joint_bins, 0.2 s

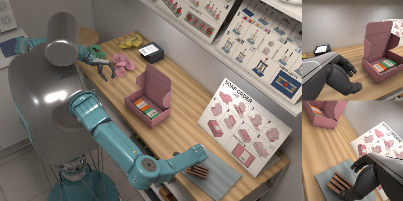R joints 20 80 -37 90 104 -37 -39, 431 -469 900, -1 0 -100, 87 50 -1, 68, tips 15 5 125, 21 88 126, 4 88 126. L joints -9 64 -14 131 48 -36 59, 374 210 943, 1 -62 -79, -100 -2 0, 29, tips 15 -25 125, 21 -69 125, 4 -69 125. Torso joints 362. Base. Camera -255 -1020 2170, 42 56 -72, 81 -58 2

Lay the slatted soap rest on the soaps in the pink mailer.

124 128 133 117 146 125 102 181 128 128 128 128 128 128 128 128 128 128 128 128 128 128 128 128 76 128 128 128 128 128 128 128 128 128 128 128 128 128
